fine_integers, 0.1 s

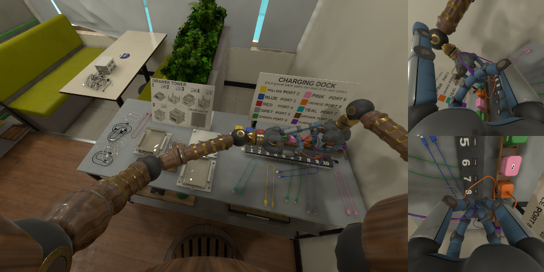R 573 -624 143, 1 0 -100, 53 -85 1, 11, tips 0 -19 179, 13 -1 179, 1 12 179, -16 -1 179. L 508 -447 281, -10 -99 0, -99 10 0, 0, tips 0 7 161, 128 0 172, 0 -9 161, -116 0 177. Base. Head 0 54. Camera 110 -6 885, 59 0 -81, 0 -100 0
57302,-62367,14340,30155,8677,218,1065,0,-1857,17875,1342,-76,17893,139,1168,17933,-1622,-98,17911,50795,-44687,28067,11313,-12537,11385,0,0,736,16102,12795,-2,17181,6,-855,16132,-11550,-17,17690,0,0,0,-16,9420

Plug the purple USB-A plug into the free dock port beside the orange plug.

57322,-62593,11398,30061,8634,219,29,0,-1372,17642,668,-267,17563,-52,864,17806,-827,-200,17513,50770,-44702,28046,11313,-12537,11377,0,0,-338,15218,12927,-2,17116,5,751,14823,-11512,-17,17706,-4,-7,-4,-15,9433
